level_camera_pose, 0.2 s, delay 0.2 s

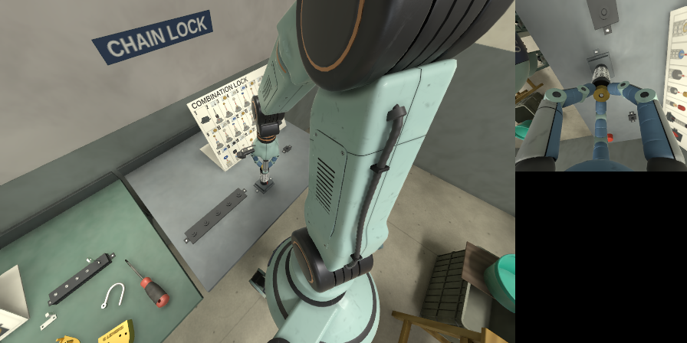R 28 536 404, 1 100 0, 2 0 100, 20, tips 0 -18 146, 17 10 146, -15 8 146. Base. Camera 672, 0 82 58, 100 0 0
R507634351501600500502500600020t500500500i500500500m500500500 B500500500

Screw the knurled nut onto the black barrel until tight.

R507634351500600500576500565005t500508496i488493494m511494495
